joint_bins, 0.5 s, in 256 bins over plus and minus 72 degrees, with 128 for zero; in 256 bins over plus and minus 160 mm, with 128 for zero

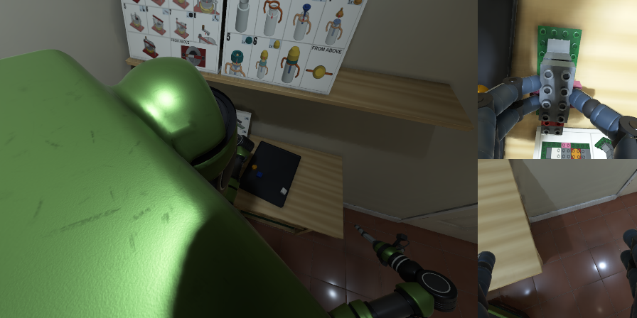R joints 12 6 98 49 -97 45, 597 -201 1054, 62 19 -76, 43 -89 13, 126, tips 0 -75 146, 12 74 147, -12 74 147. L joints 40 -8 102 -40 -92 -94, 289 491 944, 0 0 -100, -63 78 0, 25, tips 0 19 144, 12 -23 146, -12 -23 146. Torso joints 815. Base. Head 58 59. Camera 68 58 1805, 27 44 -86, 85 -53 0

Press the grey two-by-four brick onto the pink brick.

128 128 128 128 128 128 255 128 128 128 128 128 128 128 128 128 128 129 122 128 132 131 20 128 128 128 128 128 128 128 128 128 128 128 128 128 128 128
